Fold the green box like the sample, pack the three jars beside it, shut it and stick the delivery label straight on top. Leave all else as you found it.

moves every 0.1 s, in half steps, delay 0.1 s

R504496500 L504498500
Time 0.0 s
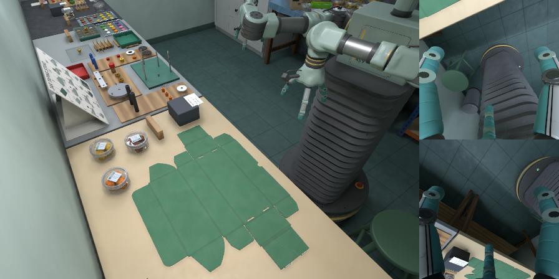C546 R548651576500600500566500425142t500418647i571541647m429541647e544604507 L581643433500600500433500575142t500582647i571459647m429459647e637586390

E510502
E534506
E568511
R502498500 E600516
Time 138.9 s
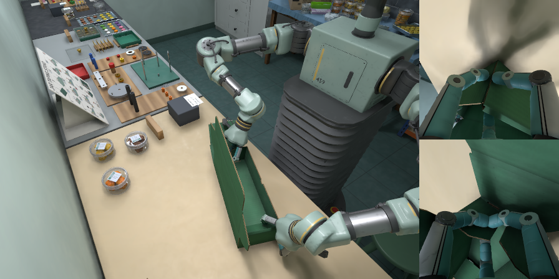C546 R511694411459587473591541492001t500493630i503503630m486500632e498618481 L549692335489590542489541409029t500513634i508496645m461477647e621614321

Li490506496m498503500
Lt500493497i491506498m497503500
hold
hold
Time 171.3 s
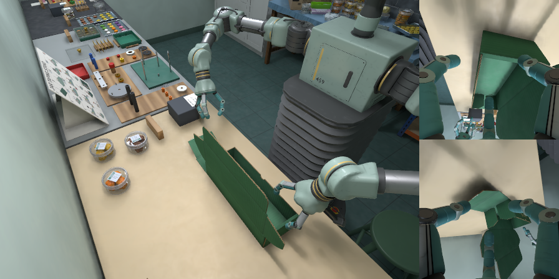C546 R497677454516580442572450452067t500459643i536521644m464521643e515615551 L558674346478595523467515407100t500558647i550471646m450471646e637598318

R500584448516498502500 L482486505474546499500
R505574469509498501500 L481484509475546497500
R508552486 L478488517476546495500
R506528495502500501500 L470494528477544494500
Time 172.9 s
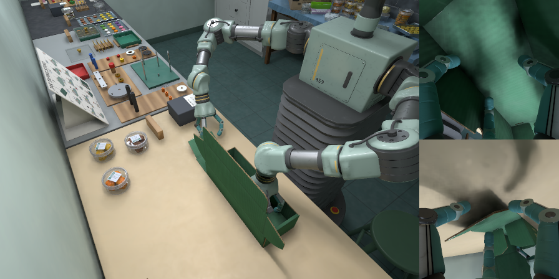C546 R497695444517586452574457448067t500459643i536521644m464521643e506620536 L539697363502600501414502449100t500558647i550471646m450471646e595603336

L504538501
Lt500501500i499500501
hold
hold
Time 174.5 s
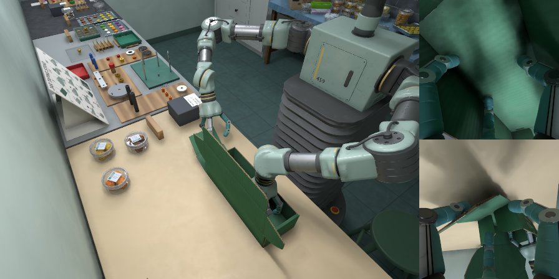C546 R504685433517586452574457448067t500459643i536521644m464521643e503617528 L539699363501600500414501448100t500557647i551471647m450471647e594605336

R532426447 Lt500504500
R534432441 Li496502501
R538440436
R542448430t500500499 Lt500505500
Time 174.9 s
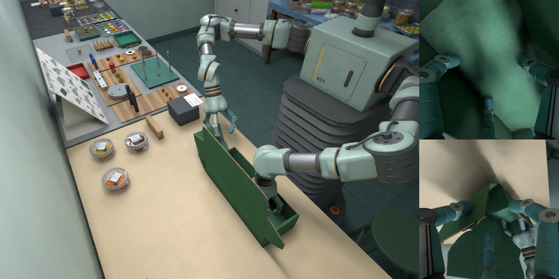C546 R509672423517586452574457448067t500459644i536521644m464521643e500611521 L539699363501600501414501449100t500557647i551471647m450471647e594606336

R545456426
R544466423
R547472420
R548482419e491484413 Lm498502501
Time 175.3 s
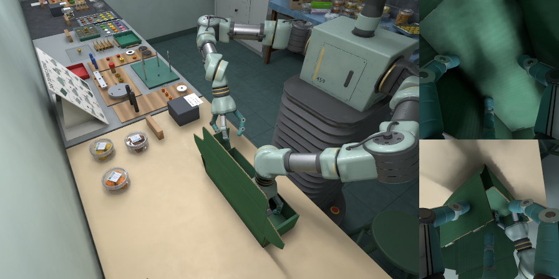C546 R515666413517586452574457448067t500458643i536521644m464521643e498609512 L539699363501600501414501449100t500558647i551471647m450471647e594606336

R544490423
R531496446
R511498481t500502500 Li495502502
R483500527
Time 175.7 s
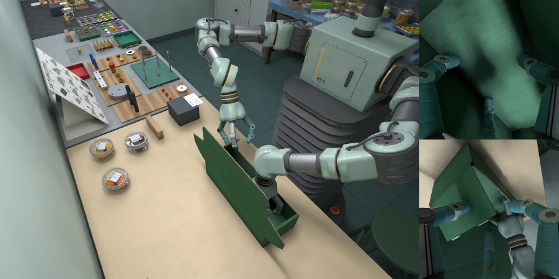C546 R522665402517586452574457448067t500458643i536521644m464521643e497607499 L539699363501600501414501449100t500558647i551471646m450471647e594605336

R461504566
R445510588 Lt500505500
R441514598 Lm497502501
R440514599
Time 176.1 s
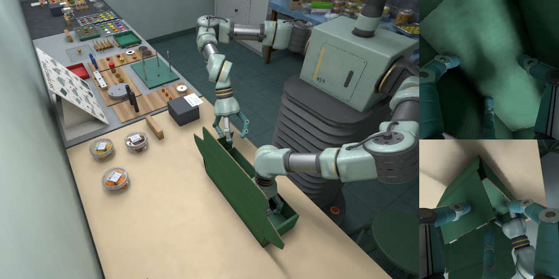C546 R515666414517586452574457448066t500460643i536521644m464521643e498608512 L539699363501600501414501449100t500558647i551471647m450471647e594605336

R439512601 Li495502501
R441506605497500500500t500499501e533504606
R444504607494500501500
R448506612490500500500t500499500 Lm497502500
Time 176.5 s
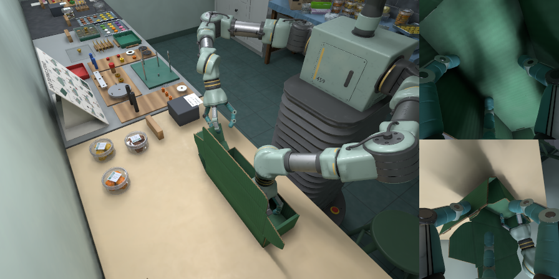C546 R506667429517586451574456449067t500459643i536521644m464521643e501609524 L539699363501600501414501449100t500558646i551471646m450471647e594605336

R453512616486502500500 Lt500505500
R454516617483502500500
R459516606484502501500 Li494502502
R471512572
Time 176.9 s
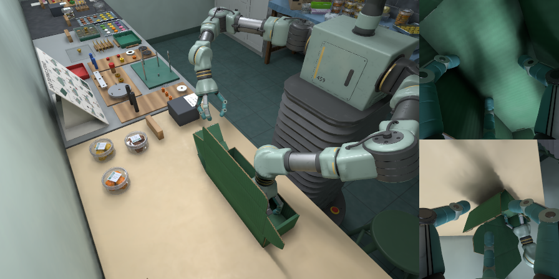C546 R499669447516581444573452452067t500459643i536521644m464521643e510611543 L539699363501600500414501449100t500558646i551471646m450471646e593605336

R485506536494500501500 Lm497501501
R495502511
Lm497501502
Lt500506500
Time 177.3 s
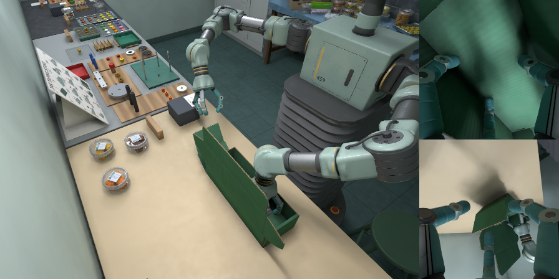C546 R496670454516579441574451454067t500459643i536521644m464521643e515613551 L539699363501600500414501449100t500558646i551471646m450471646e593605336

hold
R501532491497500498500
R505576482493498495500
R512600469492498494500
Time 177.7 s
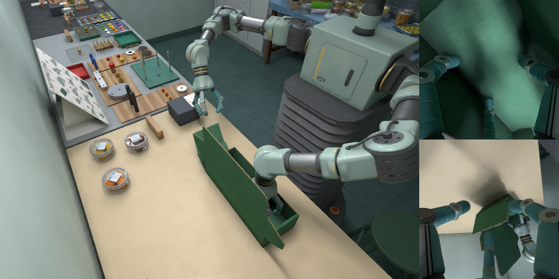C546 R496672454516579441573450454067t500459643i536521644m464521643e515613551 L539699363501600501414501449101t500558646i551471646m450471647e594605336

R518594457492498494500
R526564445492498494500
R536532435493500495500 Lt500505501
R541504431491500496500e478512462 Li493502502
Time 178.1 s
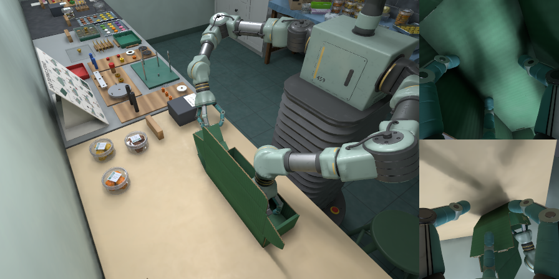C546 R499686447520575437572445457067t500459643i536521644m464521643e512619546 L539699363501600501414501449101t500558646i551471646m450471647e594605336

R544486428489500495500e478502465
R542474430489498495500
R541464431 Li493503502
R541462431
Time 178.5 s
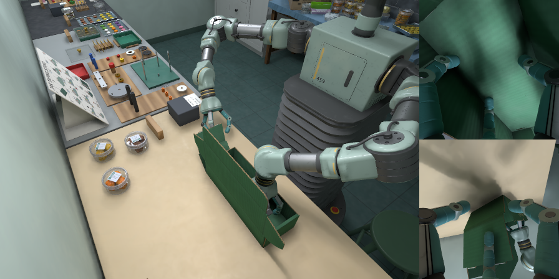C546 R506684435522571433571441461067t500459643i536521644m464521643e508620539 L539699363501600500414501449100t500558647i551471647m450471647e594606336

R544466431 Lt500505500
R544474428
R544484428 Lt500505499
R541498431502500501500 Li493503501
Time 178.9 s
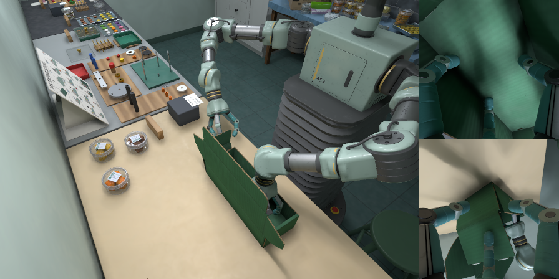C546 R513679424523570433571441462066t500459643i536521644m465520643e504619531 L539699363501600500414501449100t500558647i551471647m450471647e594605336

R538512439
R534522445503502502500 Lm497501501
R531530453506502502500
R523528465
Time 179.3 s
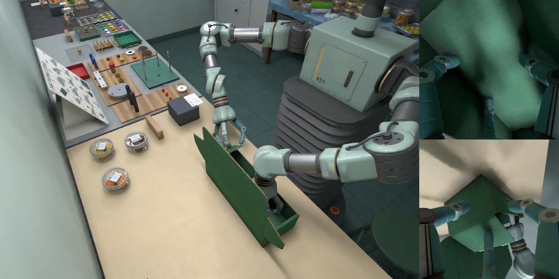C546 R519682415522572434571442460066t500459643i536521644m465519643e501620521 L539699363501600501414502449102t500560646i551471646m450471647e594606336

Rm499502501 Lt500502501
hold
hold
Rm501501500 Lt500501501
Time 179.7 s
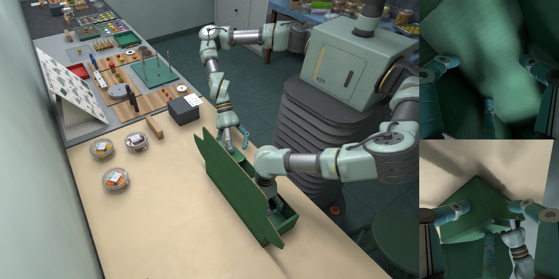C546 R520684413521572434571442459068t500459643i536521644m464522643e500622518 L539699363501600501414501449102t500560647i551470646m450471647e594606336

Lt500501500
R500504497t500504497i494497493m501500500 Li492504502
R499506494503500502500t500510492i489494489m501499500
R500508490505500503500t500512490i490494490 Lt500500501
R499510487t500509496i499499502m507495498 Lt500500501
R498512486506500502500t500499504i501500506m508494498
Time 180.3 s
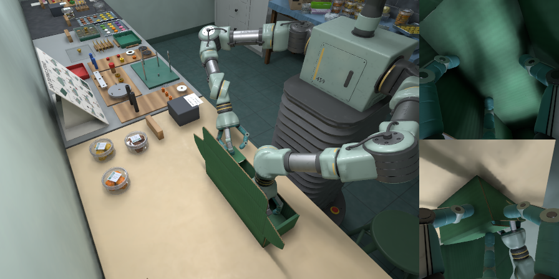C546 R520684412521573435571443459054t500468636i527516634m464522643e500622517 L539699363501600501414501449102t500560646i551470646m450471647e594606336

R498512486506500502500t500496505i499499502m509494495 Lt500499500
R496514488509500501500t500498501
R497516490512500501500t500502497m504496496
R499520492517498500500t500503497m501497499e492484460 Lt500499500
